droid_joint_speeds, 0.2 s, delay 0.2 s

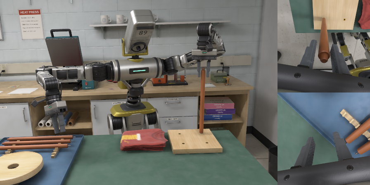R joints 84 97 -83 110 -89 68 69, 397 -457 129, 37 9 -92, -76 -54 -36, 38. L joints 120 43 -90 89 112 -110 -160, 438 223 327, 0 0 -100, -49 -87 0, 29. Torso joints 381. Base. Camera 1479 -404 553, -93 27 -25, 29 96 -3

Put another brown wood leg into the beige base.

[0.19, 0.45, -0.36, 0.11, -0.05, -0.15, 0.64, 0.66, 0.07, 0.03, -0.16, 0.06, 0.05, 0.12, -0.02, 0.73, 0.024, 0.000, 0.000, 0.00]
